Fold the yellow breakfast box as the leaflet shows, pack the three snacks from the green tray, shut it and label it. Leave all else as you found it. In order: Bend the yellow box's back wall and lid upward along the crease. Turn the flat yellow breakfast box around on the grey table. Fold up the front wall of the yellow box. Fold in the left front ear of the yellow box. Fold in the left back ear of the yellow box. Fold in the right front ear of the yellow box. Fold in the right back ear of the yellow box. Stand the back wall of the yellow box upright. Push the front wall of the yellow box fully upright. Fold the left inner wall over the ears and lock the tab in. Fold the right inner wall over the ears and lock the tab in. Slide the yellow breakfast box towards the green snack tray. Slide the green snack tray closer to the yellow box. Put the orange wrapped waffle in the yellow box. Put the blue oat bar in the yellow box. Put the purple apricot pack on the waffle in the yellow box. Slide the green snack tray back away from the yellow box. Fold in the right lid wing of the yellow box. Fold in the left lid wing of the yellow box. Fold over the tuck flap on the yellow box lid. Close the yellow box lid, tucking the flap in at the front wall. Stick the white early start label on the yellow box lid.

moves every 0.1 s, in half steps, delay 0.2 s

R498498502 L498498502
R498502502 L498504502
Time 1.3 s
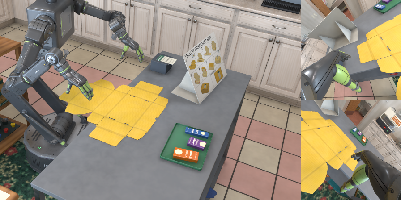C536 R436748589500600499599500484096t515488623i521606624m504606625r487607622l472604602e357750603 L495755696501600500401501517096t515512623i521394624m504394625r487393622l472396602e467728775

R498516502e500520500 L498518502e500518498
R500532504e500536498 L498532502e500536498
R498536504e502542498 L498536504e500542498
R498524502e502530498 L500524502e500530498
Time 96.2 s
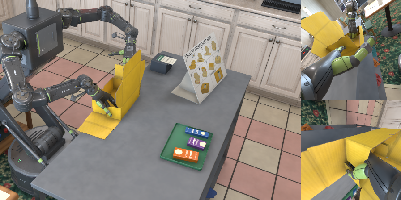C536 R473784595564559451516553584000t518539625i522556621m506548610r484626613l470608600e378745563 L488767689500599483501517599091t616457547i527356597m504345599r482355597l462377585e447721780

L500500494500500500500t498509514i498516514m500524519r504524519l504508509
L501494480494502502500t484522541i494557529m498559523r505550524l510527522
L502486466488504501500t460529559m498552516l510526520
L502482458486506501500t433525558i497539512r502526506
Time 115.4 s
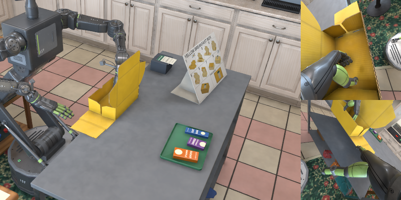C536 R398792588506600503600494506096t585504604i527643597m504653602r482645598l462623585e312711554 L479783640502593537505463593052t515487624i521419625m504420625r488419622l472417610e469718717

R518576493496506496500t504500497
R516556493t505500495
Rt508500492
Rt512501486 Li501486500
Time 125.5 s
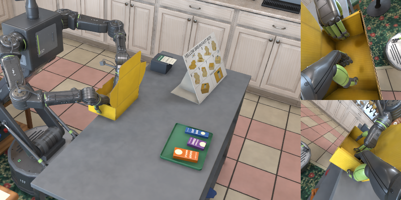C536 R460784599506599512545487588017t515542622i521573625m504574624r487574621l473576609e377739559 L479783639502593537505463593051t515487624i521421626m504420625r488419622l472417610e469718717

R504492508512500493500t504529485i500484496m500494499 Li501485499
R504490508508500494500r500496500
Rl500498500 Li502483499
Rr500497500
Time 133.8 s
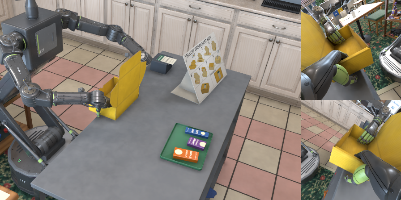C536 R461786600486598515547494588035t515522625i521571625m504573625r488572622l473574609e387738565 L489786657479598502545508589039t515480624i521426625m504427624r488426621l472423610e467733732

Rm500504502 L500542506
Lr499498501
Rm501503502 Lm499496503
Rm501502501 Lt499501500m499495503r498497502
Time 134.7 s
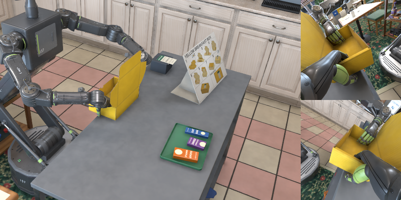C536 R461786601486598515547493588027t515527625i521566625m504572626r488567622l472569609e387738565 L489786656480598502546507588033t515478624i521429625m504429624r488428621l472427610e467733731

R496506502496500502500t500505500i500495500m499494500r500495500l501495500 L502502508i500504500r500505500l500505500
R496506500t500505500i500495500m499494500r500495500l501494500 Lt500496500i500504500m500499500r500506500l500505500
Rt500501500i500495500m500494500r500495500l500495500 Lt500496500i500504500r500506500l500506500
R498506496i500494500m500493499r500495500l500495500 L500504504t500496500i500504500r500505500l500506500
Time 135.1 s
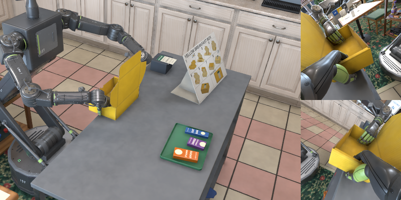C536 R461786601486598514546494588018t515532625i521560626m504568626r488561622l473563609e387738565 L489786657480598503546507589026t515473624i521434625m504430625r488432622l472433610e467731733

R502508496498500500500t500500499i500494500m500493499r500495500l500495500 L504504502502498498500t500496500i500504500r500506500l500506500
R506506494i500494500m500494500r500495500l500494500 L508504500t500496500i500504500r500506499l500506500
R515506489496500498500i500499499m500495500r500495500e512494507 L516504497500498496500t500496500i500504500r500506500l500506500
R527506483494500494500i500500499m500495500e520490509 L525504489498498492500t500496500i500504500r500506500l500506500
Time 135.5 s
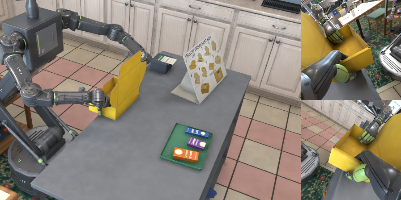C536 R462786601487598513546494588012t515531625i521555626m504562625r488555622l472556609e387738566 L490786657481598503545506589019t515468624i521439625m504428625r488437622l472441610e467731732

R539506478494500492500m500495500r500501500 L535502484497498490500t500496500i500505500r499505500l500503499
R547506474493498490500 L545502480495496488500t499500500i500505500r499505500l500501499
R551504473491498487500m500496500 L549502479495496486500t500499499i500502500l500498499
R553504473491498486500m500496501 L549500479495496484500t500494498i500502499m500501500r500498500l501495500
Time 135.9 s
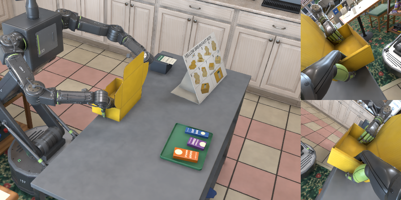C536 R470786597493599510545494589010t515530625i521555625m504557625r488554622l472554609e393736569 L497786653487599500544506589015t515465625i521443626m504428625r487443622l472444609e467731727

R547504476493498488500m500497501 L543500480495498486500t501487496i500504498m500502500r500497500
R537502480495498490500t500505499i500499499m500502500r500499499l500499500 L535500484495498490500t501485495i499507497m500503499
R521502487t500511498i500496499m500502500r500498499 L520500491496498494500
Rt501516495i500494498m500500499l500499500 Lt501488496i499509497m500502500r501501499
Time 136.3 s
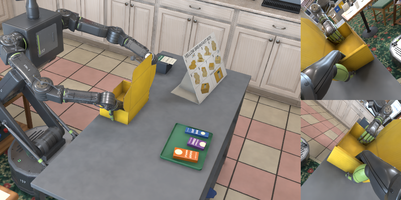C536 R480786592500600506543495590008t515530625i521555625m505553625r488555622l472554609e398735574 L506786649495600496543506590012t516463624i521443626m504430625r487441622l473440609e467731722

Rt501516495i499493498m500498499l501498499 Li500508497
Ri499493497m500497499
Rt500511497i499495498m500498499 L496500500t501491497i500506498
R498500502t500504499i500499500m500499500l500499500 L496498500t500497499i499502499
R498498502t500499500i501502500m500502500r500501500l500501500 L498496500t500501500i499499500m500498500r500499500l500499500
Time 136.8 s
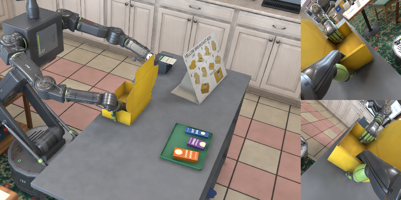C536 R482786591502600505543495590006t515533624i521553625m504554624r488554621l472553609e401734576 L508786648497600495543506590010t515463624i521443625m504432625r488442621l473439609e467730719

R500496502t500497500i501504500m500504500r500504500l500503500 L498492500t500503500i500496500m500496500r500496500l500496500
R498486502t500495500i501506500m500506500r500506500l501504500 L496484500t500505500i500495500m500494500r500494500l500494500
R490452505t500487500i500516500m500514501r500513500l500519500 L490452505t500521500i500480500m500484501r500481500l499483500
R482416507t500490500i500515501m500513501l500516500e482466469 L482418509t500521500i500479500m500485501l499483500e508460532
R478398509t500495500r500510500l500510500 L477400513t500516500i500485500m500492500r500486500l500486500e510450537
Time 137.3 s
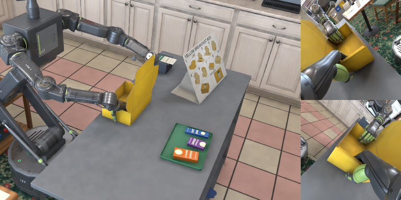C536 R481783591502600505543495590020t515526625i522561625m504561625r488561621l472560610e400733574 L508782648497600495543506590027t515471624i521435626m504424625r488433622l473431610e468729722

R476398507500502500500t500501500m500504500r500506500l500505499 L475400515t500506500m500502500
R470408492500510500500 L475408527500492500500m500505500
R463422474500520500500 L472422543502482500500
R456450456500530500500i499500500 L467446560502472500500
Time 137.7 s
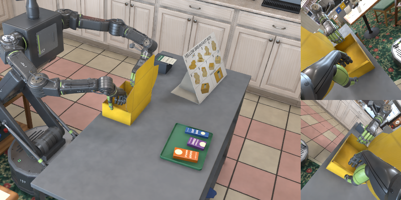C536 R477762592503600504546495589034t515522625i522572626m504571625r488571621l472573609e394724566 L503761652498600495541505591053t515487624i521420626m504418625r488419621l473417610e469719732

R455476442500536500500 L464466572502466500500
R453490433500538502500e432492460 L464480580502462500500e470484607
R455492434500538502500 L464484580504462500500e463480602
R455494434500540502500 L464486578502462502500
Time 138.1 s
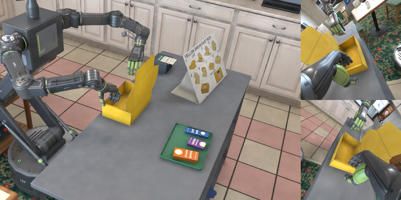C536 R467755580503600504566495575034t515522625i521572626m504571625r488572621l472574609e380722557 L496753666500600496518504598052t515487624i521420626m504420625r488419621l473417610e464715755

R455496436498538500500 L464486576502462502500
R457492434498538500500 L466484578504462502500
R457492434500538502500 L466484578504462502500
R455494434500540502500 L466484578504462502500
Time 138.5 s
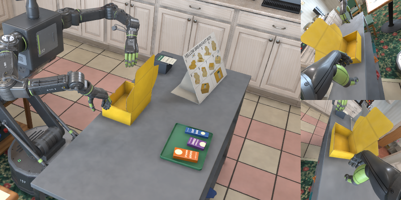C536 R458754566504600502585496553034t515522625i521572626m504571625r488572621l472574609e365721551 L489750683500600498489502599052t515487624i521420626m504420625r488419621l473417610e453712774

R455494434500540500500 L468484572502466500500
R455492434500538500500e444484491 L480490545502478500500
R457492436500538502500 L493496516
R457492434498540502500
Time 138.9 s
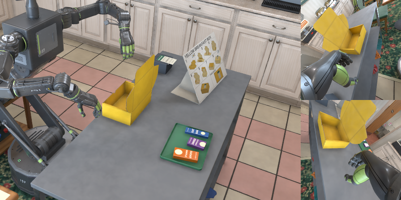C536 R449753552503600501596497526034t515522625i521572626m504571625r488572621l472574609e352718548 L482748697501600499466501594052t515487624i521420626m504420625r488419621l473417610e441711787

R457494434500540502500
R457492434500538500500
R455492434500538500500
R455490436498538502500
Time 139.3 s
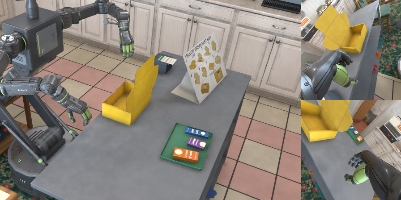C536 R441752539502600501600498500034t515522625i521572626m504571625r488572621l472574609e345717547 L483748697500600500466500594052t515487624i521420626m504420625r488419621l473417610e441711786

R459492440498536502500
R474494463500524500500
hold
hold
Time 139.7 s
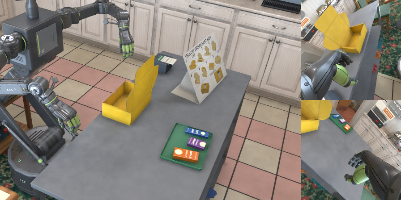C536 R433750525502600500597498474034t515522625i521572626m504571625r488572621l472574609e337716547 L482748697500600500466500594052t515487624i521420626m504420625r488419621l473417610e441711786

L498498502
hold
hold
R496496502
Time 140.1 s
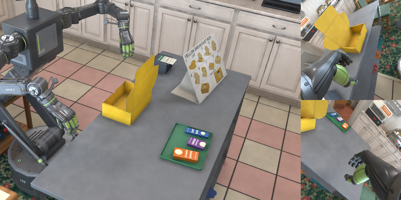C536 R432750525502600500596498472034t515522625i521572626m504571625r488572621l472574609e337716548 L482748697500600500466500594052t515487624i521420626m504420625r488419621l473417610e441711786

L498496504
hold
hold
hold
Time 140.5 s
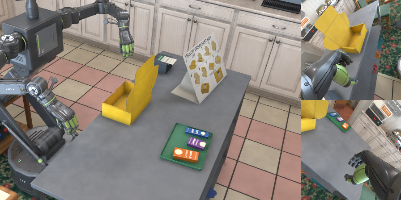C536 R432750525502600500596498472034t515522625i521572626m504571625r488572621l472574609e336715548 L482747698500600500466500594052t515487624i521420626m504420625r488419621l473417610e441711787

B501497503
B503490512
B507478526
B511466540
B515457550
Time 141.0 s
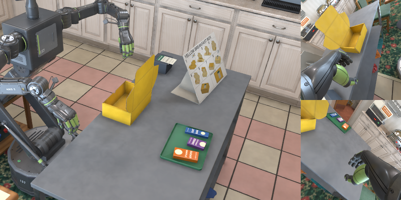C536 R435750525502600499597498475034t515522625i521572626m504571625r488572621l472574609e341716542 L482747699500600500464500593052t515487624i521420626m504420625r488419621l473417610e437711785

B518450559
B521445565
R502498502 B522442569
B522441570
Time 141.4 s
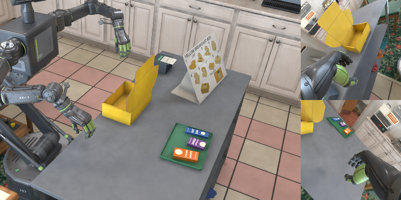C536 R457750517502600500599498490034t515522625i521572626m504571625r488572621l472574609e363716520 L476747696500600500450500586052t515487624i521420626m504420625r488419621l473417610e417711775

B521444567
B519449561
B516456553
B513464543
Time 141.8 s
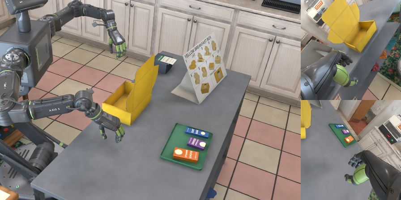C536 R487750514502600501599498511034t515522625i521572626m504571625r488572621l472574609e394716498 L469747693500600500433500574052t515487624i521420626m504420625r488419621l473417610e396711759

B509474531
B505485517
hold
hold
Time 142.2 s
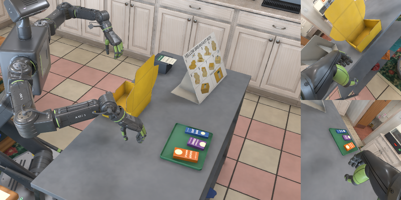C536 R505751516501600501597498522034t515522625i521572626m504571625r488572621l472574609e411715490 L466747691500600500425500566052t515487624i521420626m504420625r488419621l473417610e386711750

hold
hold
hold
hold
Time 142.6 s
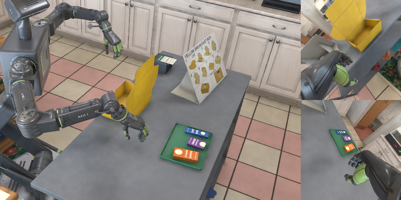C536 R505750517502600500597498522034t515522625i521572626m504571625r488572621l472574609e410715490 L465747692500600500425500566052t515487624i521420626m504420625r488419621l473417610e386711750

hold
hold
hold
hold
